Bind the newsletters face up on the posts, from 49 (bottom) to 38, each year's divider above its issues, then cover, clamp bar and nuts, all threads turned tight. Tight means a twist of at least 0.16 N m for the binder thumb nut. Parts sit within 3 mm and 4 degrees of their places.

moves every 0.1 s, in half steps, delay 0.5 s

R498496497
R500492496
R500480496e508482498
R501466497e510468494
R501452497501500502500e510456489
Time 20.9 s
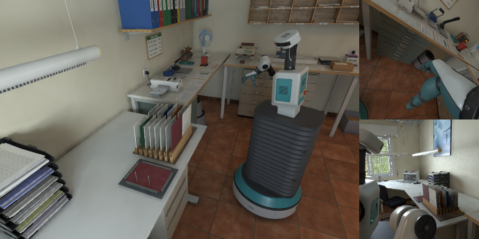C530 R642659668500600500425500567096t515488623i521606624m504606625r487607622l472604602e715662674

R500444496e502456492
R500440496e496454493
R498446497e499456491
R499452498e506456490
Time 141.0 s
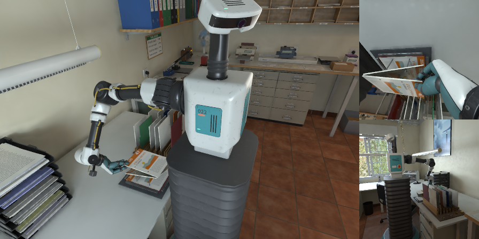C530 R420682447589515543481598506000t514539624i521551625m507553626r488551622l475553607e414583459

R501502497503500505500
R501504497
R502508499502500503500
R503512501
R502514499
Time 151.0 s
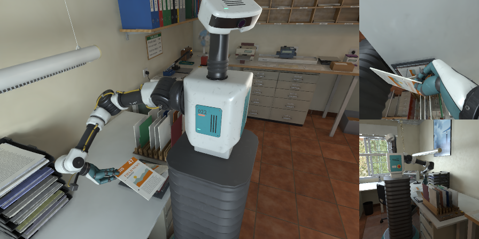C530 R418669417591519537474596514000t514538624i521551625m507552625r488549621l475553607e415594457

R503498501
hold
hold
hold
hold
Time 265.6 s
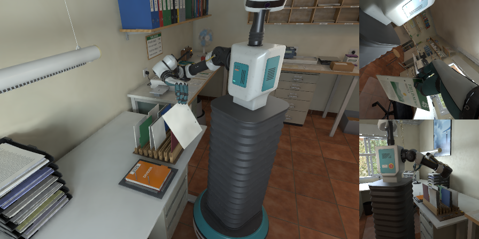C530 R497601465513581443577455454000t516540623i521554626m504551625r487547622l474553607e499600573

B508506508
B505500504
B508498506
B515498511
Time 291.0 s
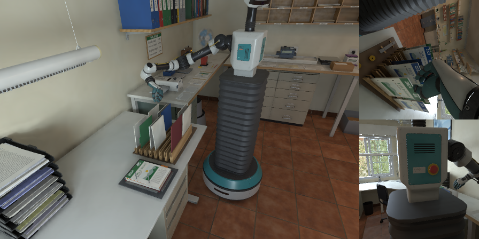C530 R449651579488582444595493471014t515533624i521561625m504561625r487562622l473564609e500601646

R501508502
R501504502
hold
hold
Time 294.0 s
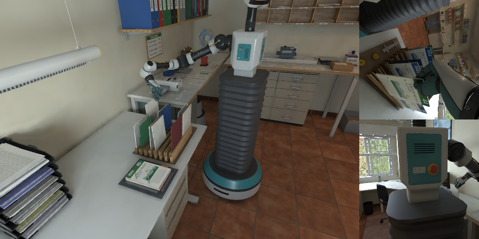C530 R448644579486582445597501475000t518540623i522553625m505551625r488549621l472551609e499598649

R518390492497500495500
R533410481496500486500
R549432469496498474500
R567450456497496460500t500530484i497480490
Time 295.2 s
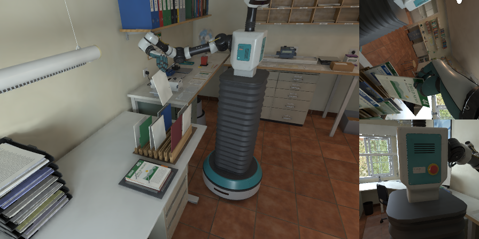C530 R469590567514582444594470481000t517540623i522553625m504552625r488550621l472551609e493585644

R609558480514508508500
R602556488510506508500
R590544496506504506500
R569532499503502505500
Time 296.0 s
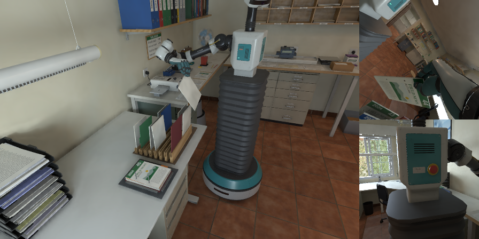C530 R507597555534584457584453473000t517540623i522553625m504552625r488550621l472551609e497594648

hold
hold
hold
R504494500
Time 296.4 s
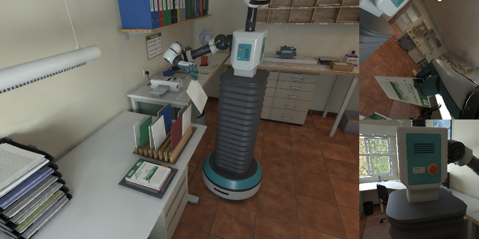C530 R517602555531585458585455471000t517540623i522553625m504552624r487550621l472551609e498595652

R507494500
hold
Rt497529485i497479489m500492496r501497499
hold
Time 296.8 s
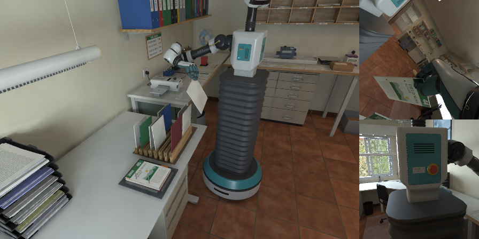C530 R517602555531585459585455471000t517540623i522553625m505552624r487550621l472551609e498595652

hold
Rr501496498l500505500
hold
R503496498l501504499
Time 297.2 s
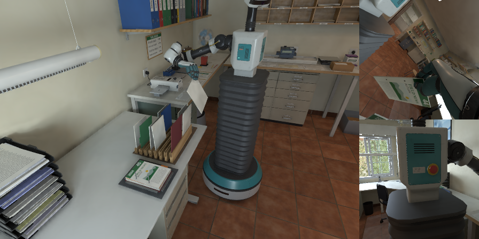C530 R518602556531585459585455471000t517540623i522553625m505552624r487550621l472551609e498595652

Rl501500499
hold
hold
hold
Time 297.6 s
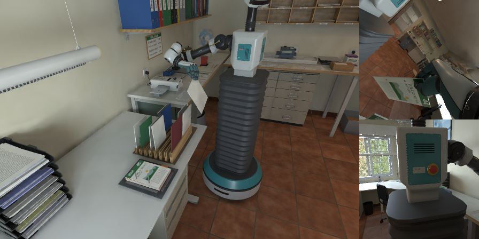C530 R518602556531585459585455471000t516540623i521553625m504552625r488551621l472552609e498595652

hold
hold
B501500500
B506503501
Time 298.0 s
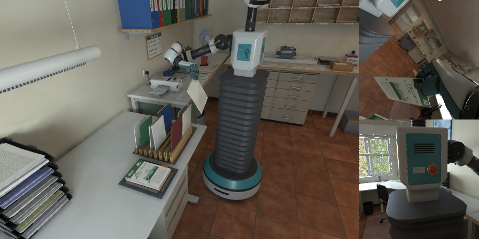C530 R518602555531585459585455471000t516540623i521553625m504552625r488550621l473555608e498595652

B512506502
B520510502
B526513503
B532516504
B537518505
B543520506
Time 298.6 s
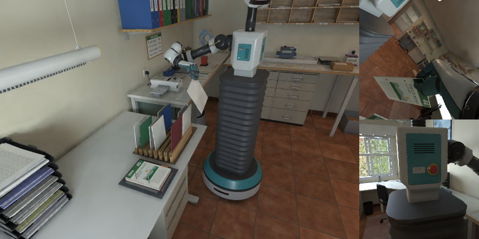C530 R518602555531585458585455472000t516540623i521553625m504552625r488550621l473555608e498595651

B546522506
B548524506
B551525507
B552525507
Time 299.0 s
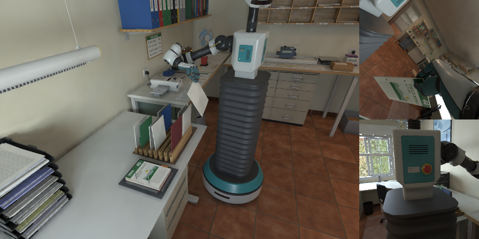C530 R518602543532585459585455472000t516540623i521553625m504552625r488550621l473555608e497596638

B552525507
B550525507
B548524506
B546522506
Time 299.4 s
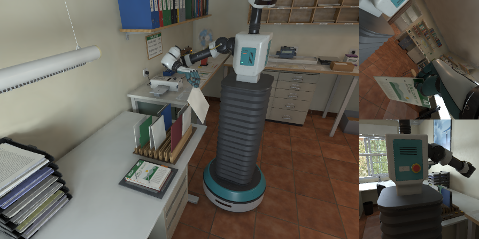C530 R517602520532585459585455474000t516540623i521553625m504552625r488550621l473555608e495595616

B542521506
B538519505
B533516504
B527513503
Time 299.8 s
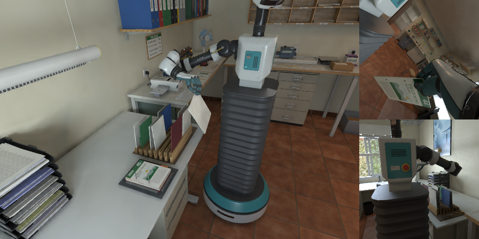C530 R517602494533586460586455475000t516540623i521553625m504552625r488550621l473555608e493595590

B520510503
B513506502
B506503501
B503500500
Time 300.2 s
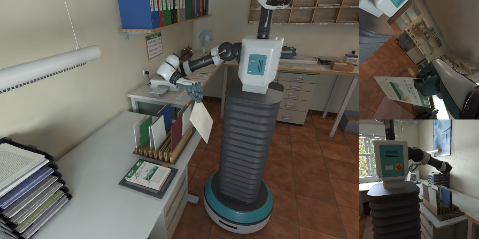C530 R518602472534586461586455477000t516540623i521553625m504552625r488550621l473555608e492594568

B504499500
B508498501
B512498502
B517497502
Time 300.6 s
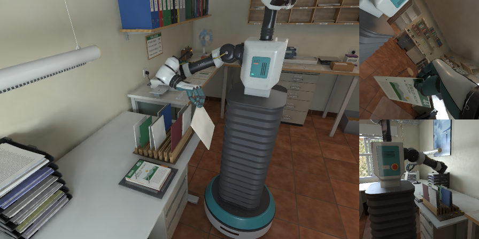C530 R518602461534586461586455477000t516540623i521553625m504552625r488550621l473555608e491594557

B520496502
B524496503
B527495503
B531494504
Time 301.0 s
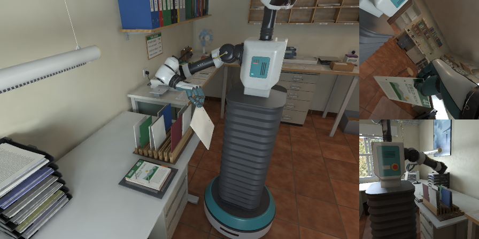C530 R517602461534585461586455478000t516540623i521553625m504552625r488550621l473555608e490595555

B534494504
B537493505
B540493505
B543492505
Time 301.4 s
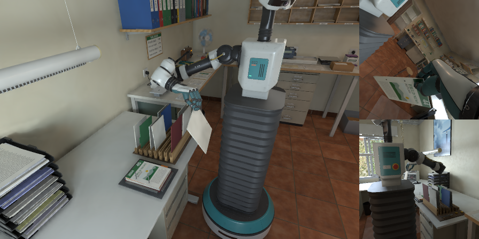C530 R513602452535585461587455478000t516540623i521553625m504552625r488550621l473555608e485595547

B546492505
B548491506
B549491506
B551491506
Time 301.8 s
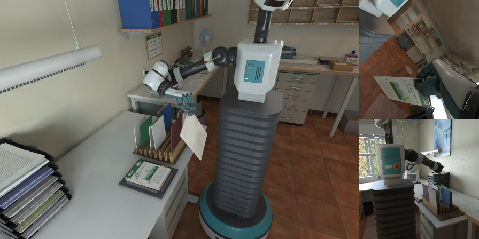C530 R505602440535585462587455479000t516540623i521553625m504552625r488550621l473555608e476595534

B553491507
B554490507
B554490507
B555490506
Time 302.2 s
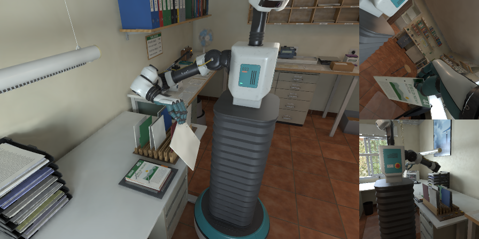C530 R495602423536585462587455481000t516540623i521553625m504552625r488550621l473555608e465595517

B554490506
B556490507
B554490507
B553490507
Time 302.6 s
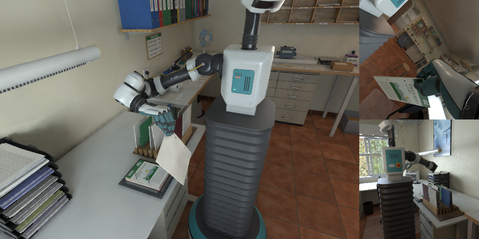C530 R484602403536585463588455482000t516540623i521553625m504552625r488550621l473555608e452595496

B553491506
B552491506
B550491506
B548491506
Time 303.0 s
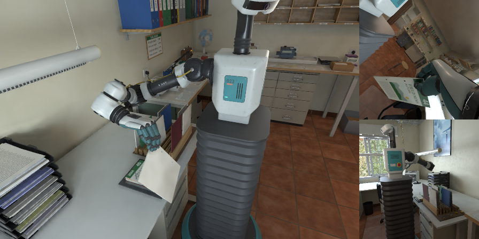C530 R472602382537585464588455484000t516540623i521553625m504552625r488550621l473555608e438595474

B547492506
B544492505
B541492505
B538493505
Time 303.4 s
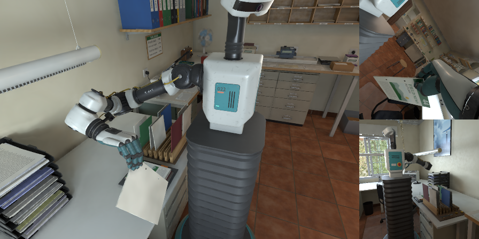C530 R461602361538585464588455486000t516540623i521553625m504552625r488550621l473555608e426595453

B534494504
B532494504
B529495504
B525495503
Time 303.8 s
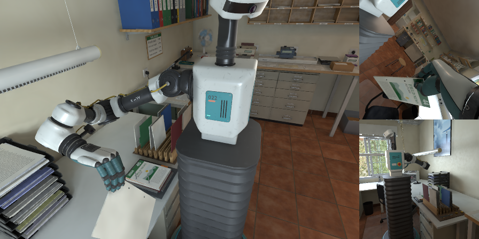C530 R452602342538585465588455487000t516540623i521553625m504552625r488550621l473555608e415595434

B521496502
B517497502
B514498502
B511498503
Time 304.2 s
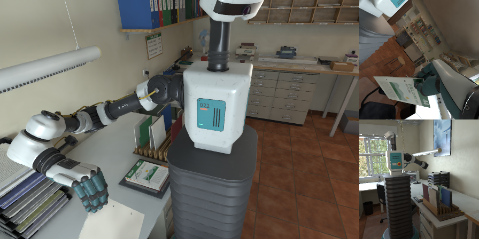C530 R446602328539585466589455488000t516540623i521553625m504552625r488550621l473555608e407595420

B508499502
hold
hold
hold
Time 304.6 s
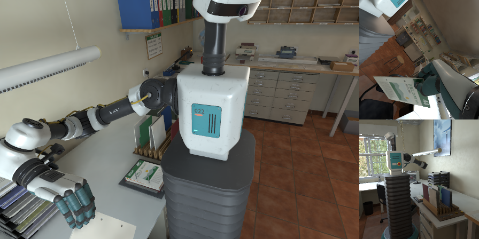C530 R442602320539586466589455489000t516540623i521553625m504552625r488550621l473555608e403595411

hold
hold
hold
hold
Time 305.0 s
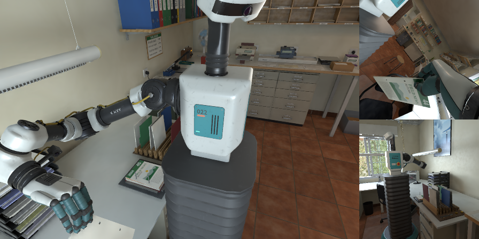C530 R441602317539586466589455489000t516540623i521553625m504552625r488550621l473555608e401595407

R492510502505502501500
R487522513514504504500
R480538526526506505500
R473552537537508508500
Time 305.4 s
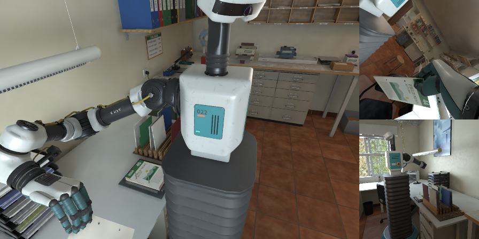C530 R441601317539586466589455489000t516540623i521553625m504552625r488550621l473555608e401595407

R464564549548512514500
R460568558554514517500
R457566565557516518500
R456562568558518519500
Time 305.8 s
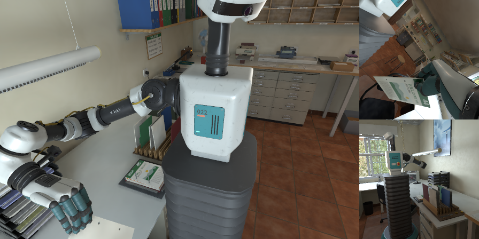C530 R440603318538587469589457486000t516540623i521553625m504552625r488550621l473555608e401594408

R456556570558518519500
R458550571556518520500
R458544571555518523500
R458540571556518525500
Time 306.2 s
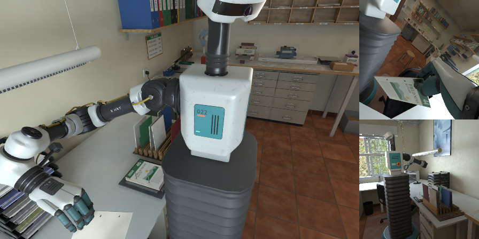C530 R434615329529595494590470469000t516540623i521553625m504552625r488550621l473555608e401592413

R458534571555518526500
R458528571553518527500
R458520571551518528500
R460518570551518528500
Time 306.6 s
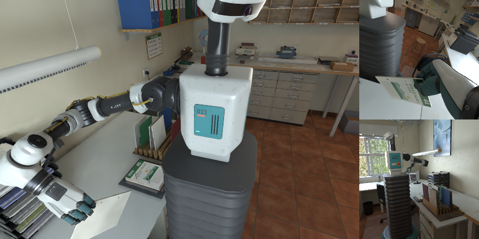C530 R426626345519594528587497451000t516540623i521553625m504552625r488550621l473555608e400587418

R462518566550520526500
R467524559546524524500
R474536555542530517500
R483552554540536509500
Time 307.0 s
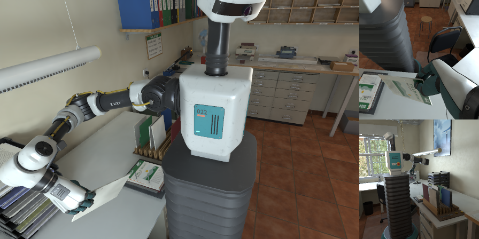C530 R419633362510580559578531446000t516540623i521553625m504552625r488550621l473555608e399581422

R491566552535544500500
R498578555532550495500
R500580558531552493500
R504582565532552495500
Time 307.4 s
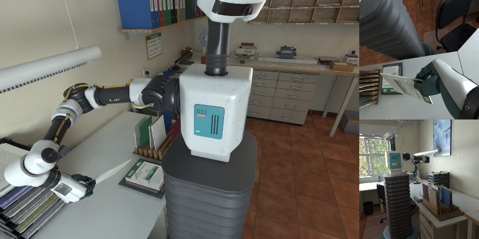C530 R412635377508558581562561451000t516539623i521553625m504552624r488550621l473555608e398573424

R504578570533550497500
R505576579535550500500
R504572586536550502500
R505566595539548503500
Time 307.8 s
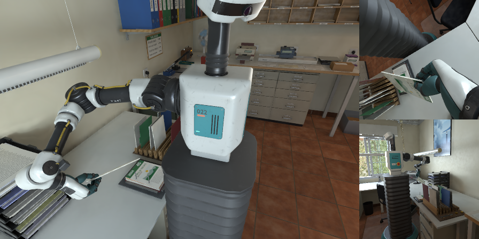C530 R412646390532536588547574452000t516539624i521553625m504551624r488550621l473555608e399575426

R508560600540546504500
R509556606541546506500
R509550613542546508500
R509544613540542509500
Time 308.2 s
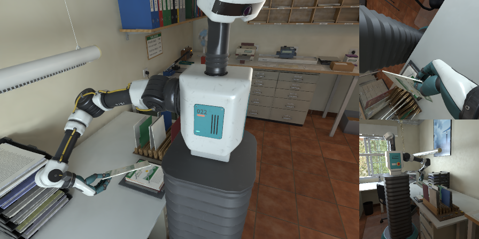C530 R415660404562516577533583456000t516539624i521552625m504551624r488550621l473555608e403584432

R508538604537536508500
R507532586529528506500
R504528558519518505500
R501524534513510502500
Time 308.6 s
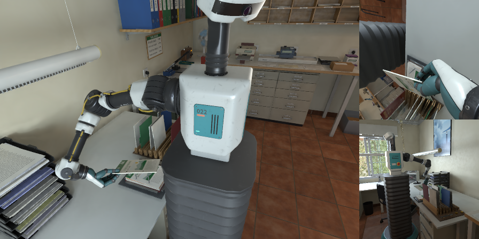C530 R418671424584500554518594472000t516539624i521552625m504551624r488550621l473555608e408587439

R500518512
R499514503
hold
hold
